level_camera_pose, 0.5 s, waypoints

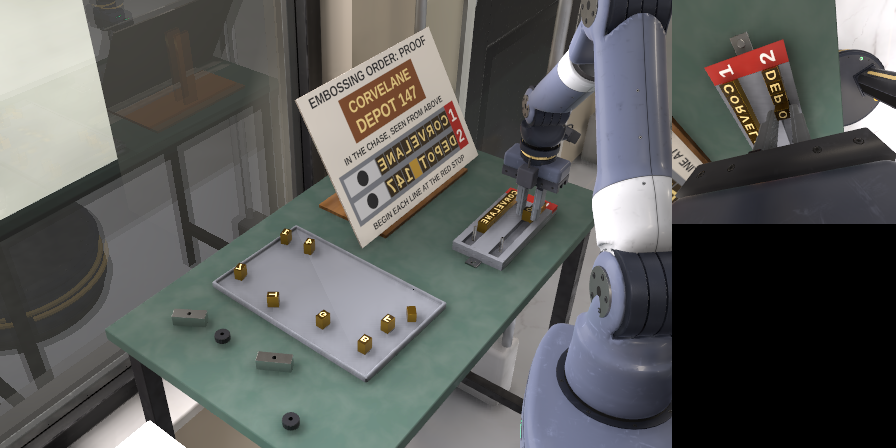R 354 830 1150, 0 100 0, 78 0 -62, 19. Base. Camera 874, -1 60 80, 100 2 0
R589707538500600500578500438019 B500500500

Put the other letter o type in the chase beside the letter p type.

R589710538500600500578500438015
